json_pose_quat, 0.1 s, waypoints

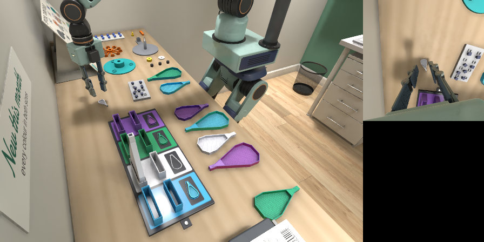R 622 -12 70, 0 0 -100, -92 -39 0, 36. Base. Camera 658 733 543, -35 -64 -68, -89 46 3
{"arm": {"position": [0.622, -0.012, 0.070], "rotation": [0.000, -0.834, 0.552, 0.002], "gripper": 0.036}, "base": [0.000, 0.000, 0.000]}

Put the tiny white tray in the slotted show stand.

{"arm": {"position": [0.623, -0.013, 0.063], "rotation": [-0.002, -0.833, 0.554, -0.002]}, "base": [0.000, 0.000, 0.001]}
